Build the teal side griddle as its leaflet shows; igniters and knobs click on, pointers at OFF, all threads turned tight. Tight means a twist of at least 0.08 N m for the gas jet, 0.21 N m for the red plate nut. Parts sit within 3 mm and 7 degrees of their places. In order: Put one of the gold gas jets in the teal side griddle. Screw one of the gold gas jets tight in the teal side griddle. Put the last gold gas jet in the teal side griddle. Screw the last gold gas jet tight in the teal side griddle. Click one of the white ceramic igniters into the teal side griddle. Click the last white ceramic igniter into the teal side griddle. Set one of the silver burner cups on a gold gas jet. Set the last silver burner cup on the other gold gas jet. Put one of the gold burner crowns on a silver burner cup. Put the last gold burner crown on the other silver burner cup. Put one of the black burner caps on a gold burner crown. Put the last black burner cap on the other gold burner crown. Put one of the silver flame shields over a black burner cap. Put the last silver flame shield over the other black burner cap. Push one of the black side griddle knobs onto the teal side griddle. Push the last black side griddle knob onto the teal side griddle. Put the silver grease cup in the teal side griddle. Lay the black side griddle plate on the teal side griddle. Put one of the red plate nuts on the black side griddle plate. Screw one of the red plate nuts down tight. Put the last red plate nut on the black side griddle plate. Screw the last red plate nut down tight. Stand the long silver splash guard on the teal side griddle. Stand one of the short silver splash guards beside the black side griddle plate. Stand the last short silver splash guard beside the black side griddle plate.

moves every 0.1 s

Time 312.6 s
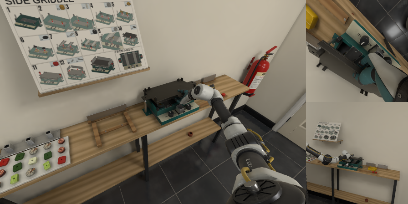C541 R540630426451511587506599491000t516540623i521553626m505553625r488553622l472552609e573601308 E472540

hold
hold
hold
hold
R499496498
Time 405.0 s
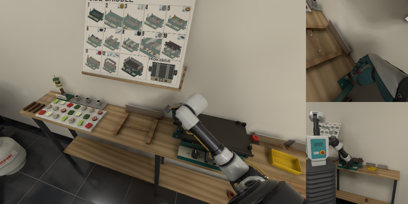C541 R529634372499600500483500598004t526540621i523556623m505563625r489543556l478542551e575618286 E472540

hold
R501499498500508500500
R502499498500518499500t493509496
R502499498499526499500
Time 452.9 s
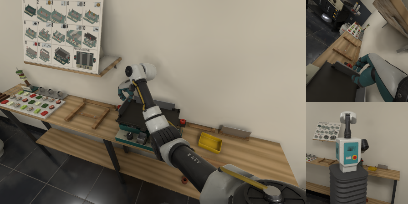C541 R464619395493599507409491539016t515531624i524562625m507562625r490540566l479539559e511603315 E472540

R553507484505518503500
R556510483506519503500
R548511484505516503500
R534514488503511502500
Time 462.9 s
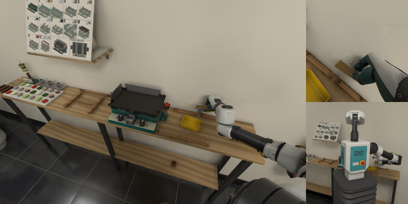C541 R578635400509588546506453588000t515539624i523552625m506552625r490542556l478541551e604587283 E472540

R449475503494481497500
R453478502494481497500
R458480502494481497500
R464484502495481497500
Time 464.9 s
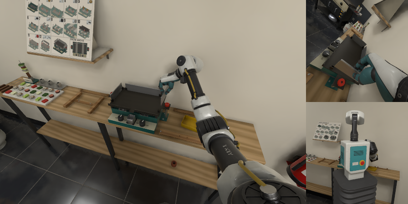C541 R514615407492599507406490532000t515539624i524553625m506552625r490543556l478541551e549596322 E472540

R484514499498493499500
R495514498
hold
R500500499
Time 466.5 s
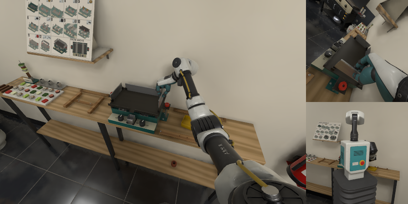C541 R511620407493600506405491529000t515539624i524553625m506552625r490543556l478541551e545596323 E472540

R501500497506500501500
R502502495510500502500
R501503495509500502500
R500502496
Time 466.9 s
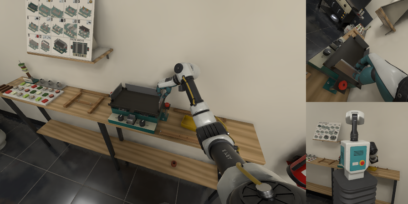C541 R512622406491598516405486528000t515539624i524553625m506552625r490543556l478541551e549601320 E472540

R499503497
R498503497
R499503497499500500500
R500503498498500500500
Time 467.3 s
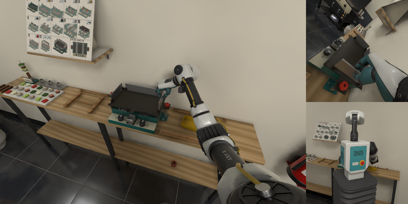C541 R512623406490598516405486528000t514540624i524553625m506553625r490543556l478541551e550602319 E472540

R500505500497500501500
R500505501496500501500
R500498498501500499500
Rt500512495i498493497m499491495
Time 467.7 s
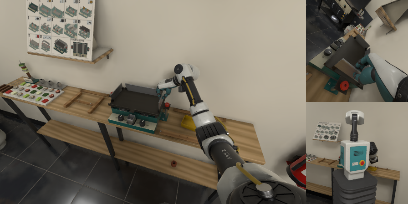C541 R512623406490598515405487528000t514541623i524554625m506554626r490543556l478541551e549601320 E472540

hold
hold
hold
R499497498
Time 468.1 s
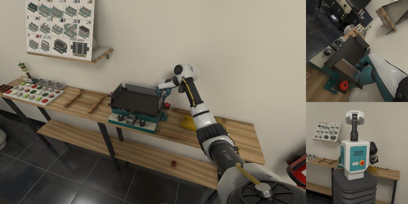C541 R512623406491598515405487528000t514540623i523553625m506553625r490543556l478541551e550601319 E472540

R499494499
R498487499499500501500
R496484500497501502500
R493488503495501504500
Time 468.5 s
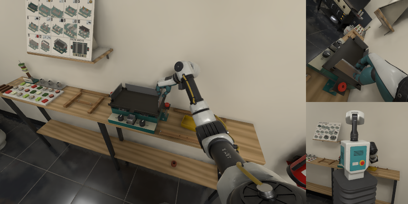C541 R511619406489599512405486529000t514540623i523553625m506553625r490543556l478541551e549600320 E472540

R491497504494501505500
R493505504494501504500
R496512502496501503500
R498517500
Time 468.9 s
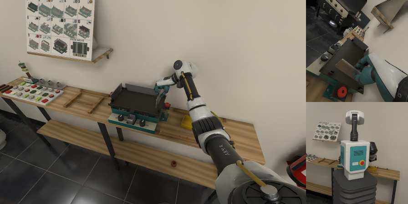C541 R508623408484598505407483531000t514540623i523553625m506553625r490543556l478541551e546597323 E472540

R499517499
R499512499
R500506499
hold
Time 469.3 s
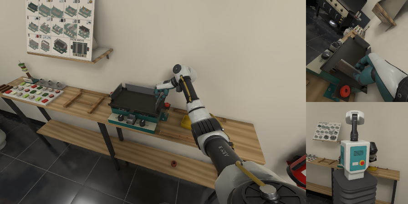C541 R508628408483598506407482531000t514540623i523553625m506553625r490543556l478541551e545598322 E472540

R500495498
R500485497
R502480496
R508482495
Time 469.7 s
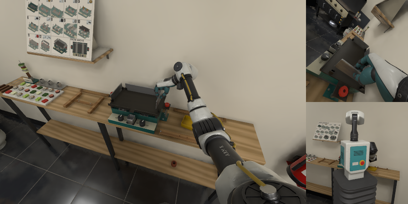C541 R509623407483598506407482531000t514540623i523553625m506553625r490543556l478541551e546598322 E472540

R511489495t502513495m500492496
R508494496
hold
R500497498
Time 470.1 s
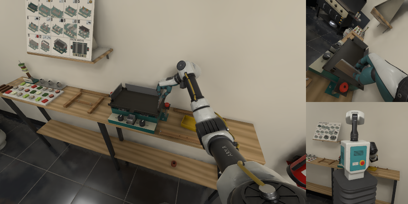C541 R511621406483598506407482531000t514540623i523553625m507553625r490543556l478541551e549597322 E472540

hold
hold
hold
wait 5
R499497498502500498500
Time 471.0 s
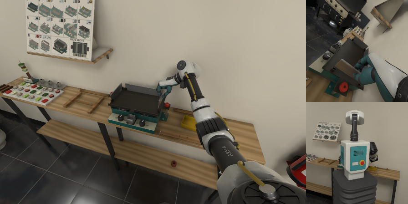C541 R512621406484598506407483531000t514540623i523553625m507553625r490543556l478541551e549597322 E472540

R499498497507499494500
R499499496509499493500
R499500496506499495500
R499500498503500498500
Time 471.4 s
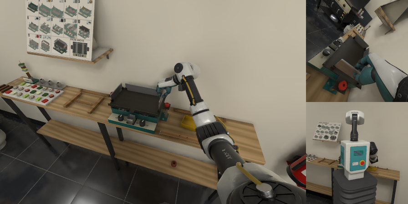C541 R512621406491599514405487529000t514540623i523553625m507553625r490543556l478541551e549600320 E472540

R499502498501500499500
R499503498
R499502496
R499502496
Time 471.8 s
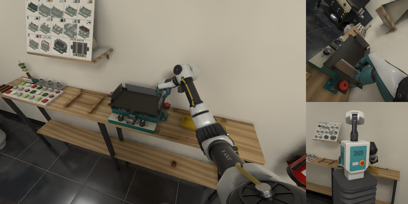C541 R512623406491599515405487529000t514540623i523553625m507553625r490543556l478541551e549601319 E472540

R499502497499500500500
R500503499498500501500
R500502501497500501500
R500501501497500501500
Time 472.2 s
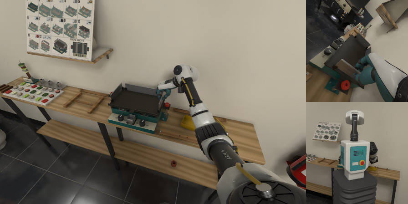C541 R512625406490599512405487529000t514540623i523553625m507553625r490543556l478541551e549601319 E472540

hold
Rt502512496m499491496
R500498498500500500500
hold
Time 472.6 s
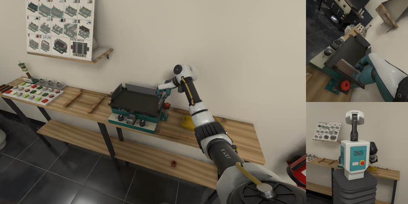C541 R512625406490599511405487529000t515540624i523553625m507553625r490543556l478541551e548600320 E472540

hold
hold
hold
R500500498
R500503498
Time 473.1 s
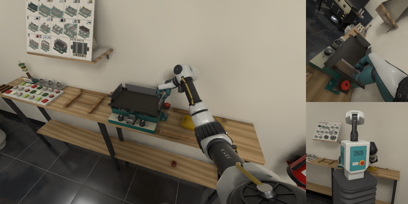C541 R512626406490599511405487529000t515540624i523553625m507553625r490543556l478541551e548600320 E472540

R500505499
R499504499t501510497i499496499m499494497
R499502499t500503499i500499500m500498499
Rt500499500i500501500m500501500
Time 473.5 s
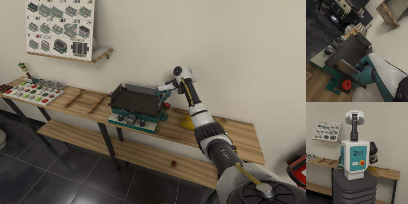C541 R512628406490599511405487529000t515539624i523554625m507553625r490543556l478541551e548601320 E472540

R500499498t500497500i500503500m500503500
Rt500495500i500505500m500505500
Rt500492500i500507500m500509500r500499502l500499501
Rt500495500m500507500r500498506l501498505
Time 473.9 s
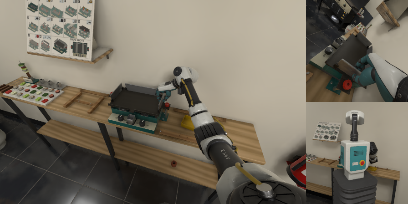C541 R512628406490599511405487529010t514534624i523559625m507559625r490542557l478541552e548601320 E472540

Rm500503500r500498506l500499504
Rr500499502l500499503
Rr500500502l500500502
R500497499r500500502
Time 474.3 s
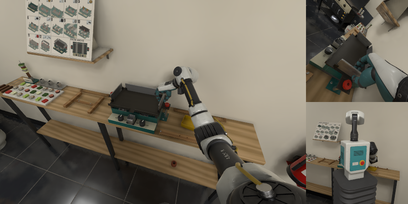C541 R512628406490599511405487529016t515531624i523562625m507562625r490540562l478539556e548601320 E472540

R500491499m499500500l501500502
R499485498r500500502
R499482498r500500502l500500502
R499483498r500500502l500500502
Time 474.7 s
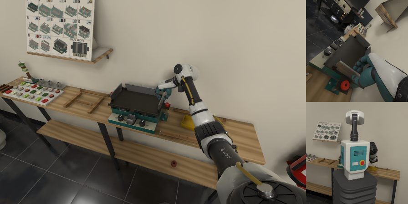C541 R512624406490599511405487530016t515531624i523562625m506562625r490540565l479539558e548600320 E472540

R500488499
hold
hold
R499498498
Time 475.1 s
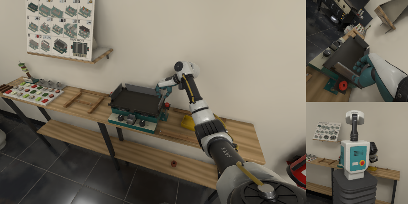C541 R512621406490599511405487530016t515531624i523562625m506562625r490540566l478539560e548599321 E472540

hold
R499494498500502500500
R500487498499505500500
R502483498499509500500t500490501i500511500m500510500
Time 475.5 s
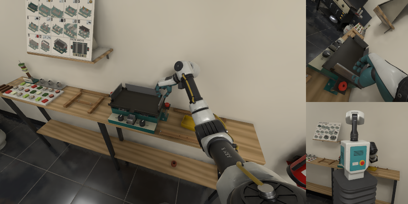C541 R512620406490599510406487532016t515531624i523562625m506562625r490540566l478539560e549599321 E472540

R503484497499514500500
R503489496498518500500
R503491497498519499500
R503491497498519499500
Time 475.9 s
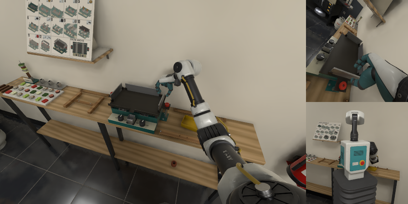C541 R513615406493599510416488553036t514522625i523572625m506572625r490540566l478539560e551602318 E472540

R503492497498519499500
R503493497498519500500
R503495497497518500500
R503497497497518500500
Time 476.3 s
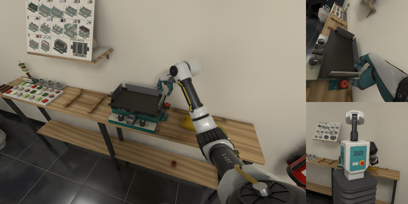C541 R515613405495600508432491573036t514521625i523573625m506572625r490540566l478539560e550605316 E472540

R503498497498519499500
R503500497498519499500
R503502497498519499500
R503504498498518499500
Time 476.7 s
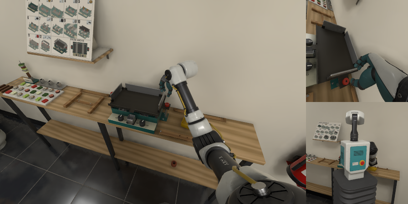C541 R517614404498600506454494589036t514521625i523573625m506572625r490540566l478539560e546608315 E472540

R503506497498518499500
R503507497498519499500
R503508497498519499500
R503508497498519499500
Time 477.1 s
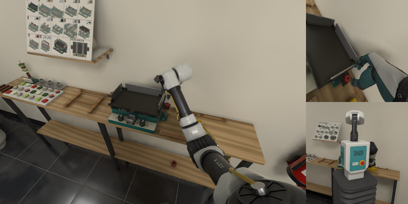C541 R518617404499600503478497598036t514521625i523573625m506572625r490540566l478539560e541611313 E472540

R504509497498519500500
R503510498498516500500
R502512498498511499500
R500511498499507499500
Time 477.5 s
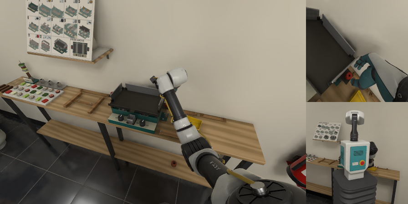C541 R519622403500600500500500600036t514521625i523573625m506572625r490540566l478539560e537613311 E472540

R500506498
R500501499
hold
hold
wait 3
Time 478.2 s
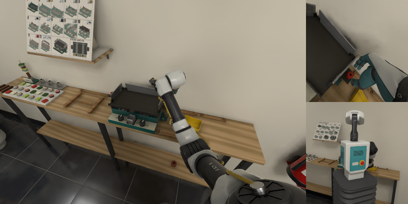C541 R520624403500600500503500600036t514521625i523573625m506572625r490540566l478539560e536614310 E472540

R499498499
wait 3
R499505498
R499512498
R499516498
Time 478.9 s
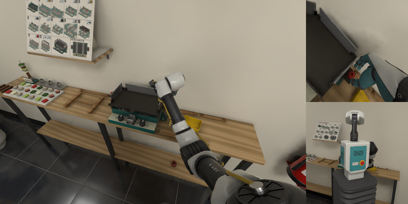C541 R519627403500600500503500600036t514521625i523573625m506572625r490540566l478539560e536614310 E472540

R500516499
R500516499
R500514499
R499508498
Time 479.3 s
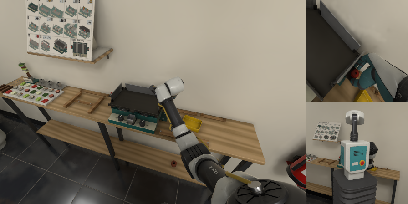C541 R520634403500600500503500600036t514521625i523573625m506572625r490540566l478539560e536616307 E472540

hold
hold
Rt501508500i500495500m500494500
R500498499t501514500i500489500m500488500
Ri500488500m500488500
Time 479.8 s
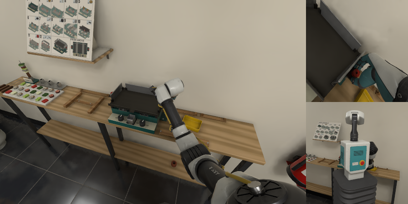C541 R519634403500600500503500600024t515528625i523567625m506566626r490540566l478539560e536617307 E472540

Rt500500499i500495500m500498500
Rt500509497i500498499m500496498
Rt502520493i499494497m500491495r500500498l500500498
Rt503530489i498489496m500487494r500500497l501500497
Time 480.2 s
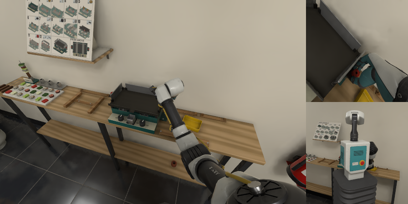C541 R520635403500600500503500600020t515529625i524564625m506564626r490540566l478539559e537617307 E472540

Rt503532488i498487496m499486494
Rm499486494r500500497l501501497
Rt503530489r500500497
Rl500500498
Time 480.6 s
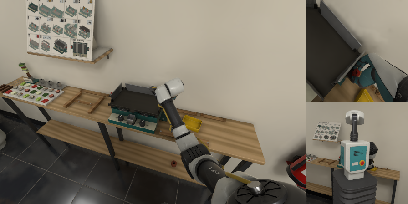C541 R520635403500600500503500600019t514530625i524564625m505564625r490540561l479540555e537617307 E472540

Rr500500497l500500498
hold
Rt504530488r500501497l500501498
R500497499500506500500
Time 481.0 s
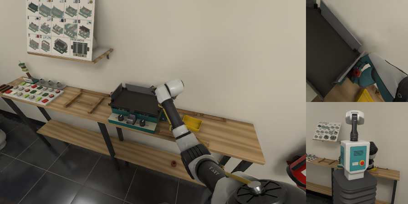C541 R520635403500600500503500600019t515530625i524564625m506564625r491541558l479541553e537617307 E472540

R500497499500517500500
R500497499500526500500i498487495r499501499l500501498
R499498499501531500500
R500497499501531499500t508530489r499501499
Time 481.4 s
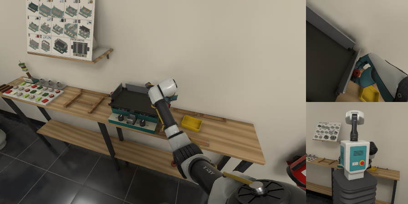C541 R519635403499600500537500593018t509530624i524562624m506565626r490542557l478542551e530616307 E472540

R500497499500531499500t511530488m500484493r500501499
R501497499500531499500
R502498498500531499500
R502497497500525499500t511529488i498492497m498482492
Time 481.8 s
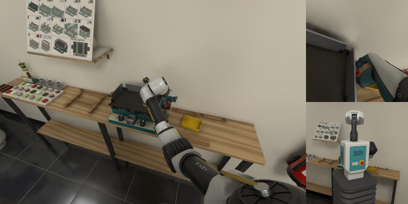C541 R519635403500600501571500571016t509531624i524559624m509567626r490543556l478542551e521612310 E472540

hold
R503497497499505500500t515529489m497479491
R500497498500500500500
hold
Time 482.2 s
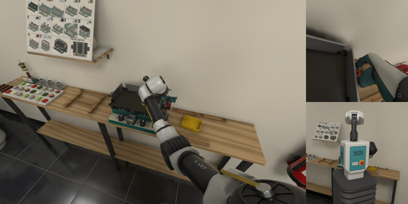C541 R519634403500600500575500566017t510531624i524559624m509567626r490543556l478542551e519610311 E472540

Rt516529488
hold
hold
Rt513525491i498494498m496481492
Rt506511497i499497499m498492497
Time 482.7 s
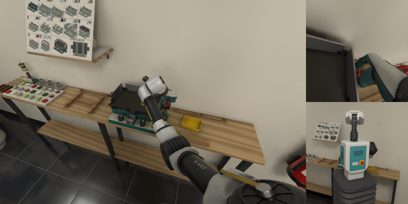C541 R519634404500600501574499567017t512531624i524560624m508567626r490543556l478542551e518610311 E472540

R501498497t500499500i500501500m501500500
Rt500497500i500503500m502502500
R501498497t500496500i500505500m501504500
Rt502490500i500511501m499508499r500500503l500499503
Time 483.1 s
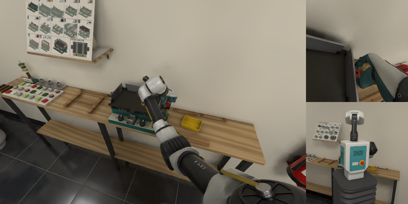C541 R519634404500600501575499566026t511527624i524565624m510571626r490543556l478542551e518610311 E472540

Rt503492500i500512501m498505499r500499504
Rt503496500m497501499r500497504l501498506
Ri500501500m498498500r500498505l500499504
Rm499498500r500499505l500500503
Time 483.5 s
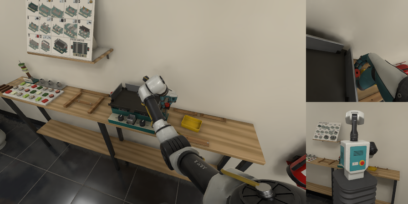C541 R519634404500600500575500566038t514521624i524574625m507573625r490540562l478540557e518610312 E472540

Rr500501503l500500502
Rr500500502
Rr500500502
Rl501500501
R501495496501500499500
R506487489502500498500
